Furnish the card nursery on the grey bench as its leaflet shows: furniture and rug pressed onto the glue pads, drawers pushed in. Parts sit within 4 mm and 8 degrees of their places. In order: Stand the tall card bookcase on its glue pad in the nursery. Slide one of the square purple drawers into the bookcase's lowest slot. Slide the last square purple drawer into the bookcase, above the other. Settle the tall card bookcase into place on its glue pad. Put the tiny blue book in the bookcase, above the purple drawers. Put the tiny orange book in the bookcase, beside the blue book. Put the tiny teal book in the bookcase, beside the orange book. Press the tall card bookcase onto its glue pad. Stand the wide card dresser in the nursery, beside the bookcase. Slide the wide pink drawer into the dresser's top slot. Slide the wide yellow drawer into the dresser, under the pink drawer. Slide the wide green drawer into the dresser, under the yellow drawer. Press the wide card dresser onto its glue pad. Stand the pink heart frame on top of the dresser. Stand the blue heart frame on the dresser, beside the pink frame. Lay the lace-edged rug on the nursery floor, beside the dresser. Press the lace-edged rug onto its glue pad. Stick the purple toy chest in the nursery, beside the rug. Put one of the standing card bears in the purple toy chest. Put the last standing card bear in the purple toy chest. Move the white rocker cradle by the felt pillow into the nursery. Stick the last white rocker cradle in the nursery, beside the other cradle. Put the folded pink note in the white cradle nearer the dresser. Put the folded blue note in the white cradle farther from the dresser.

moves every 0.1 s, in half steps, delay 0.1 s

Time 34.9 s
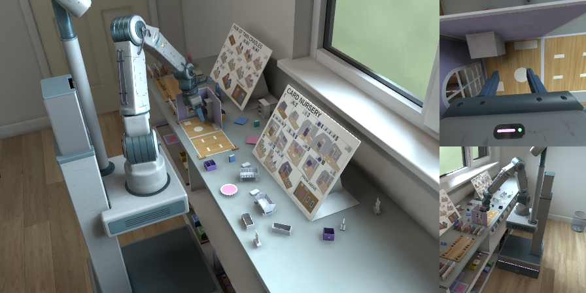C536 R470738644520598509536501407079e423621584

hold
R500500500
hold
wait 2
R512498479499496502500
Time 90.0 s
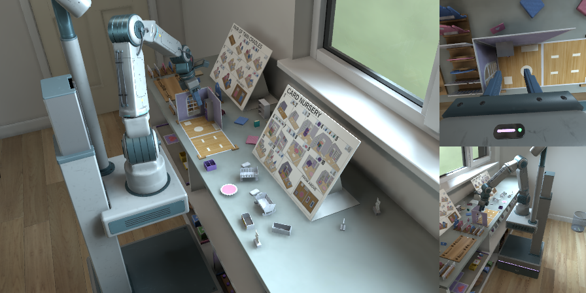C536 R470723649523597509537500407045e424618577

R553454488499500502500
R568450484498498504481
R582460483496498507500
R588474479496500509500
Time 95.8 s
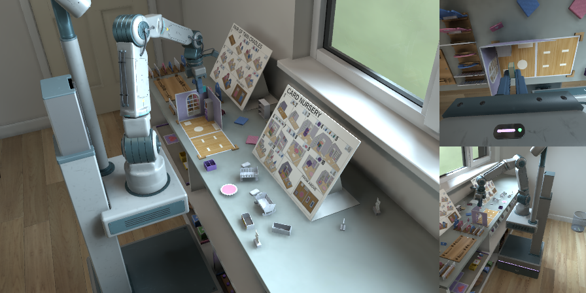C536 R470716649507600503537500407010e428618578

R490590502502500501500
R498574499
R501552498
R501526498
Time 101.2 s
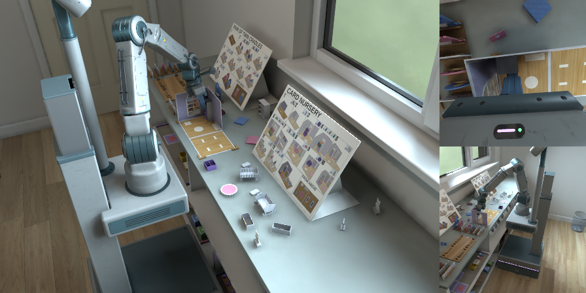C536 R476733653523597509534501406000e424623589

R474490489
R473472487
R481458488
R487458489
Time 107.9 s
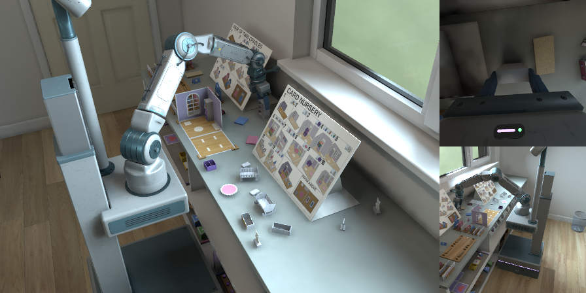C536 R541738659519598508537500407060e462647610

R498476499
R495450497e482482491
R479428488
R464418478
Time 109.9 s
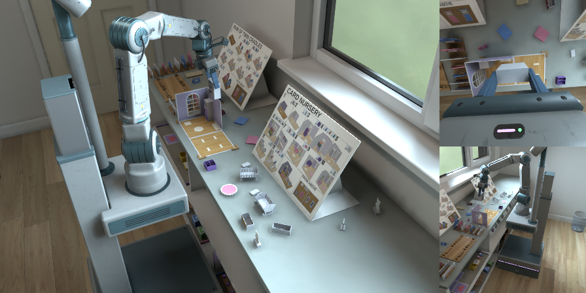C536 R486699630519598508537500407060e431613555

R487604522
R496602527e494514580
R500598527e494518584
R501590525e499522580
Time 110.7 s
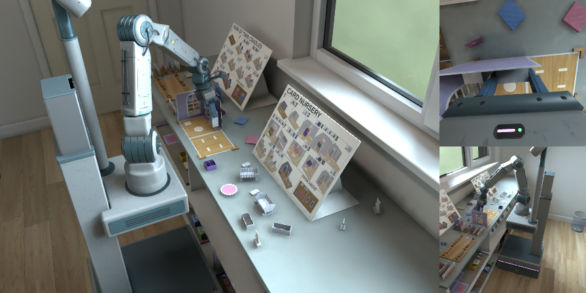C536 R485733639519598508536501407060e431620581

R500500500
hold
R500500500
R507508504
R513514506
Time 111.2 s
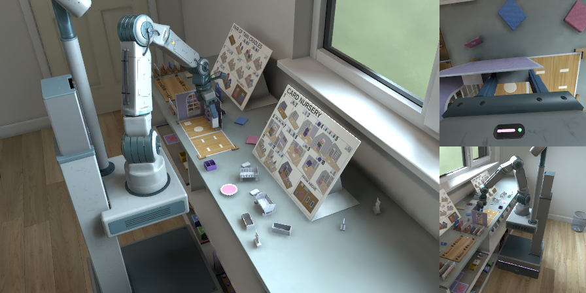C536 R486734640519598508537501407060e431620582

R511516505
R505512503
R504512502
R502510501
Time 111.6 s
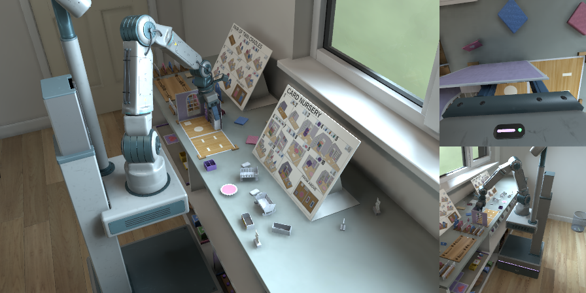C536 R487737640519598508537501407060e432621586

R500506500
hold
hold
R500504500
R500506500
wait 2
R498506499499500502510
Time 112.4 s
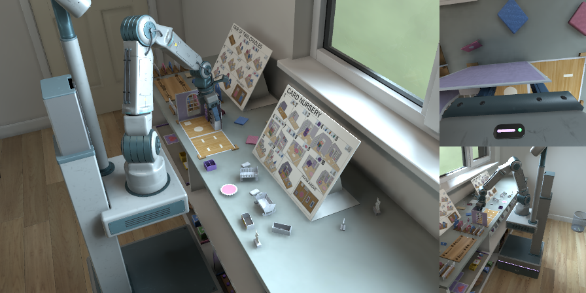C536 R487737640519598508537500407060e432622586

R498506499499500502506
R500506500
hold
R500494500
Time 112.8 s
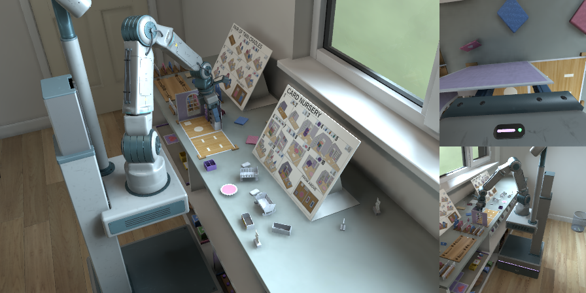C536 R487738640518598507537500407066e432622587

R500484500
R500472500
R500464500
R500464500
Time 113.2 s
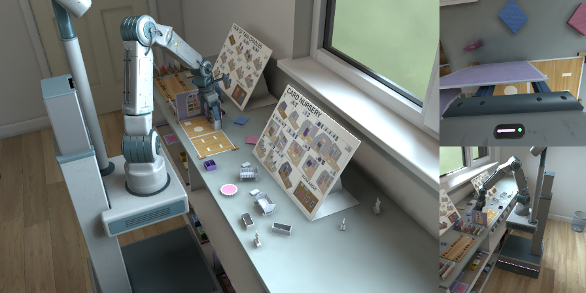C536 R487734640518598508537500407066e432620583

R500470500
R500480500
R500490500
hold
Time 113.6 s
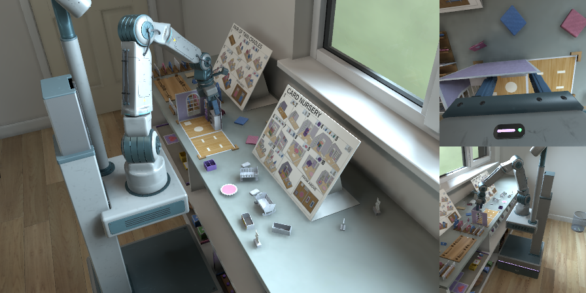C536 R487728640518598508537500407066e431619580

hold
hold
R496476496500502500500
R492450489501508498500
R499430479501516498500
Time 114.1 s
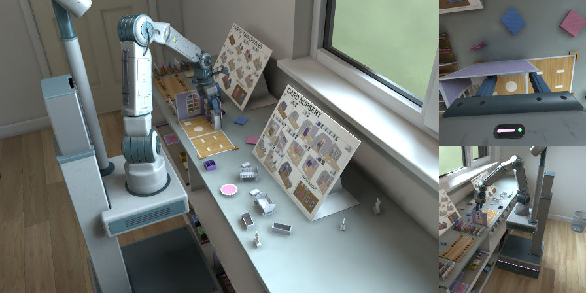C536 R486725640519598507535500406066e430618576

R515426474501524498505
R545446468501532498500
R570472461499536497500
R583492463499536497500
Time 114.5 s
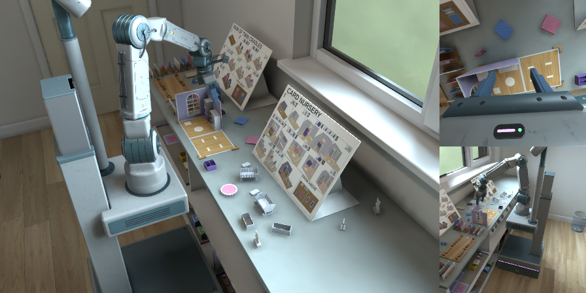C536 R492711633521598505516501401071e431616569

R582502465499534497500
R575506470499530497500e513512542
R567510473499526497500
R572514471499530497500
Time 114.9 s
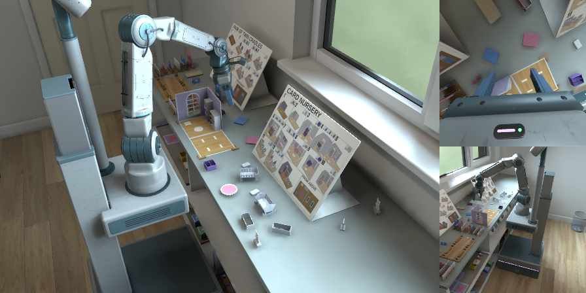C536 R509712626523597498492500400071e434618577

R585518468499534497500
R586524471499538497500
R582530474500538496500
R577536480500538496500
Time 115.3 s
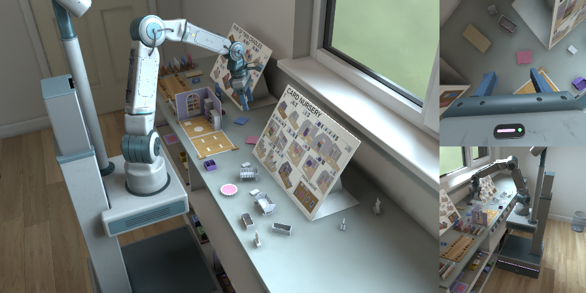C536 R527716620523597492466500406071e443625590

R571540484497538496500
R563546489497538496500
R559552493499538497500
R555554496499538497500
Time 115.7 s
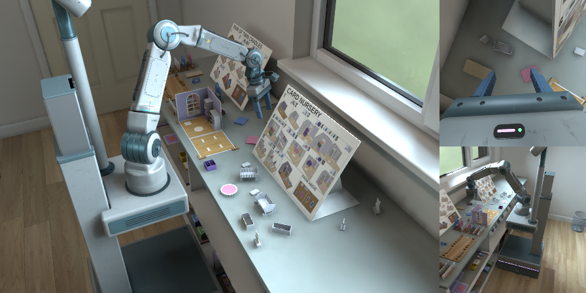C536 R542726617522596484441500420071e454636602

R552554499497538496500
R543548499497532496500
R534538499499524497500
R519520498500514500500
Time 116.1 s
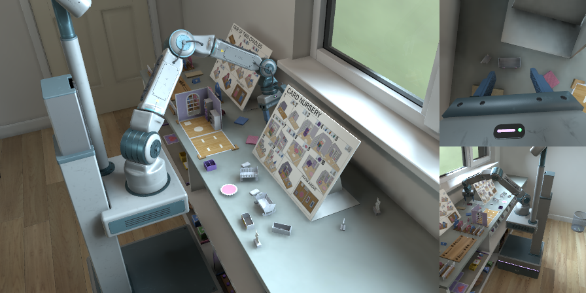C536 R553738617518596477421500439071e463648610

hold
hold
hold
hold
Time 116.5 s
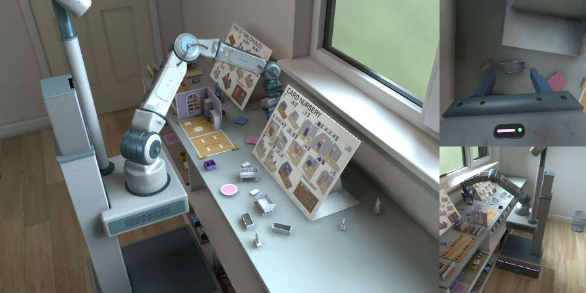C536 R554739617517596476419500441071e465649611

hold
R501518498
R501536498501500498500
R498544499
R498540499
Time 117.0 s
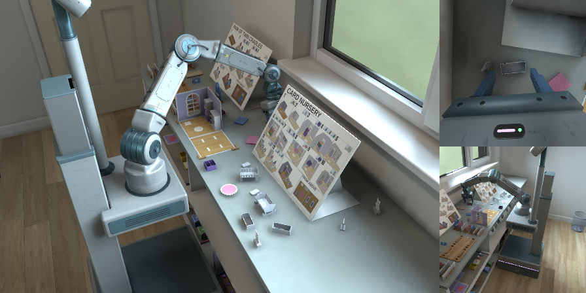C536 R554744616518596477420500441071e465651612

R498534499
R500526500
hold
R500506500
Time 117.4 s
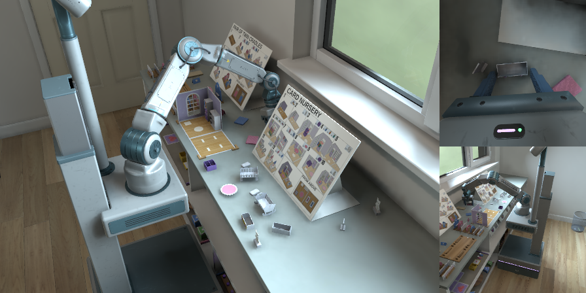C536 R554750616518596477420501441070e467654613

R500506500500500500481
hold
hold
hold
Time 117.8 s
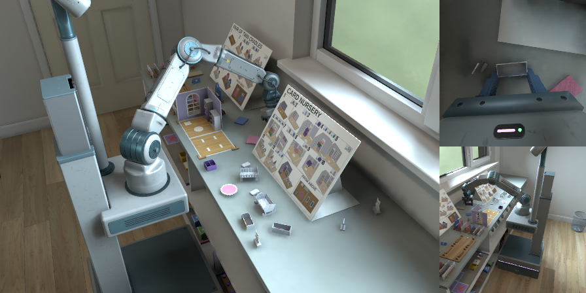C536 R554750616518596477420500441056e467654613

hold
hold
R496484498500498500500e489492499
R489464495500494500500e479476492
R468458484500482500500e463452480
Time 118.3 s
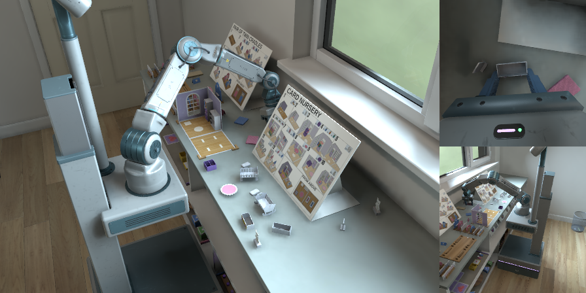C536 R552746616518596477421501439056e464651612

R448466474500470500500
R438474472500464500500
R436478471498462499500
R436482471498462499500
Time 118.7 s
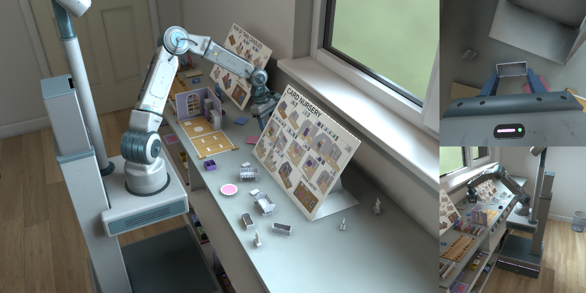C536 R540740610524595482439501421055e453637604

R435482473500464500500
R435482474499464502500
R434482481500462500500
R431484486500462500500
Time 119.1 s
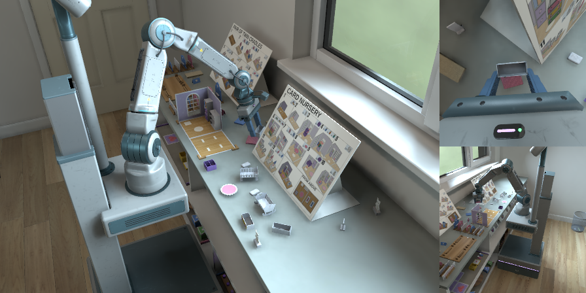C536 R526736605529595490463501407055e443625590

R428486491500464500500
R425488499500464500500
R420490508500464500500
R418494517500464500500
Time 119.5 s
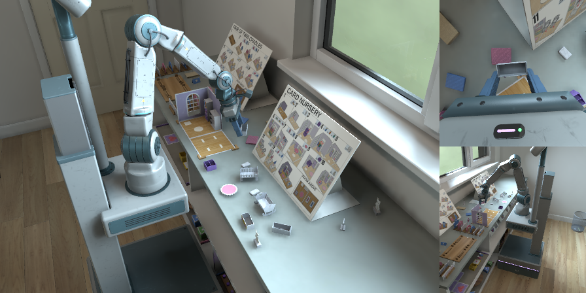C536 R510733604531595498490501400055e435618575

R419496525500466500500
R429498527500472500500
R438500530500476500500
R437504538499476502500
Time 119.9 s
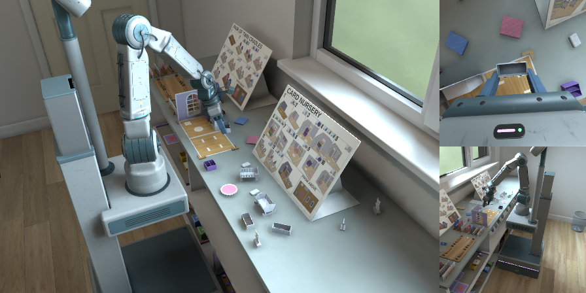C536 R492733611531595506515501401055e430615565

R429508545500474500500
R423514556500472500500
R427524567500472500500
R449540575500482500500
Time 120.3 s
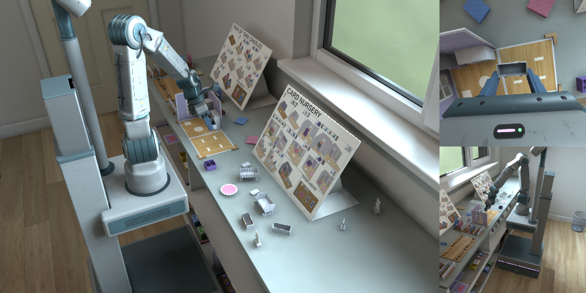C536 R478736622530595511532501405055e426615568

R476552575502490501500
R492552556
R500544531
R502532514
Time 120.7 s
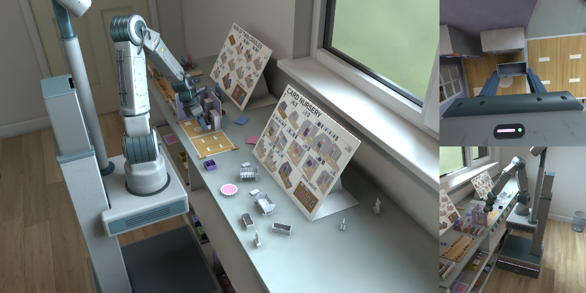C536 R475748635529595513537501407055e424621585

R503522504
hold
R501506498
hold
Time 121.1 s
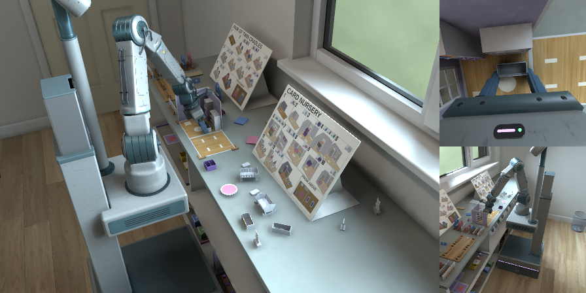C536 R475749635529595513537501407055e425622588

hold
R501490498503498495500
R503474499506494487500
R504462497508492479500
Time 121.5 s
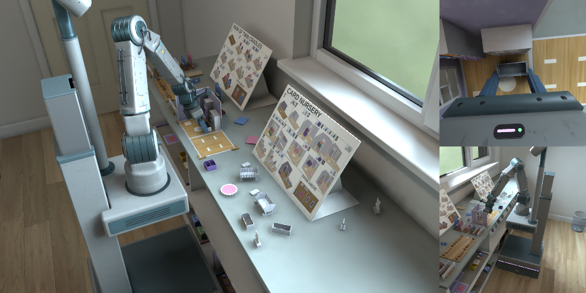C536 R475747635533593515539501408055e421621586

R503462499511490474500
R502464501512490475500
R502468501511492478500
R502480501506496487500
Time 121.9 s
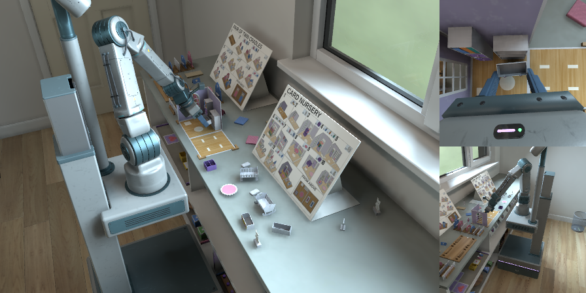C536 R475739635547585526545502411055e406622582

hold
hold
hold
R507502504500498500500
